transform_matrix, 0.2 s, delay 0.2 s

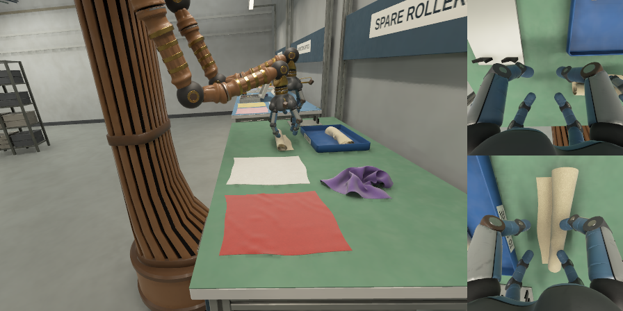R 588 15 878, 10 0 -100, -70 71 -7, 86, tips 0 -53 178, 53 0 179, 0 53 179, -53 0 179. L 647 247 938, 0 0 -100, 70 -72 0, 70, tips 0 45 179, 44 0 179, 0 -45 179, -44 0 179. Base. Camera 433 -1133 1186, -9 93 -34, 100 7 -7
right matrix: -0.710 -0.698 0.096 0.588 -0.701 0.713 -0.004 0.015 -0.066 -0.070 -0.995 0.878; gripper: 0.086; thumb: 0.000 -0.053 0.178; index: 0.053 0.000 0.179; middle: 0.000 0.053 0.179; ring: -0.053 0.000 0.179
left matrix: 0.716 0.698 0.000 0.647 0.698 -0.716 -0.005 0.247 -0.003 0.004 -1.000 0.938; gripper: 0.070; thumb: 0.000 0.045 0.179; index: 0.044 0.000 0.179; middle: 0.000 -0.045 0.179; ring: -0.044 0.000 0.179
base: 0.000 0.000 0.000

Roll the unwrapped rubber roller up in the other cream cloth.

right matrix: -0.709 -0.697 0.103 0.607 -0.701 0.713 -0.002 0.015 -0.072 -0.073 -0.995 0.877; middle: 0.000 0.052 0.179
left matrix: 0.716 0.698 0.000 0.648 0.698 -0.716 -0.005 0.247 -0.003 0.004 -1.000 0.938; middle: 0.000 -0.044 0.179
